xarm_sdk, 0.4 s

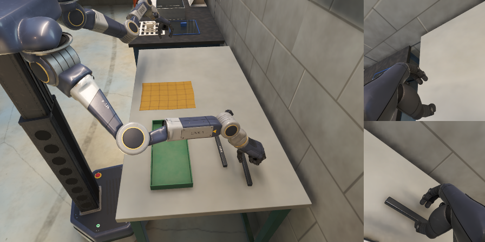R 663 -398 916, 0 0 -100, 97 -25 0, 38, tips 15 20 124, 24 73 126, 6 74 125, -10 40 66, -22 39 60. L 557 616 1021, 0 0 -100, -98 -19 0, 54, tips 15 -12 124, 24 -81 125, 6 -81 125, -10 -41 66, -22 -39 60. Base. Camera 276 -849 1630, 19 71 -68, 96 -26 -1
right.set_servo_cartesian([663.0, -397.9, 916.0, -179.8, -0.1, 75.5])
right.set_gripper_position(335)
right.move_thumb(15.1, 20.4, 124.1)
right.move_index(23.6, 73.0, 125.6)
right.move_middle(6.2, 73.5, 125.2)
right.move_ring(-9.8, 40.0, 65.7)
right.move_little(-21.6, 38.8, 59.7)
left.set_servo_cartesian([557.3, 615.9, 1020.8, 179.8, -0.1, -78.9])
left.set_gripper_position(479)
left.move_thumb(15.1, -12.2, 124.4)
left.move_index(23.8, -81.3, 125.4)
left.move_middle(5.9, -81.3, 125.3)
left.move_ring(-9.8, -40.5, 66.2)
left.move_little(-21.5, -38.9, 59.9)
base.move(0.0, 0.0, 0.0)

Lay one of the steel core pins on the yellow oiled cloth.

right.set_servo_cartesian([663.6, -396.7, 894.6, -179.8, 0.0, 75.0])
right.set_gripper_position(334)
right.move_thumb(15.2, 20.5, 124.2)
right.move_index(23.6, 73.1, 125.5)
right.move_middle(6.3, 73.6, 125.2)
right.move_ring(-9.9, 39.9, 65.7)
right.move_little(-20.6, 39.1, 59.4)
left.set_gripper_position(478)
left.move_thumb(15.2, -12.1, 124.3)
left.move_index(23.8, -81.5, 125.4)
left.move_middle(5.8, -81.5, 125.3)
left.move_ring(-9.8, -40.8, 66.2)
left.move_little(-21.0, -39.0, 60.2)
base.move(-0.2, 0.0, 0.0)
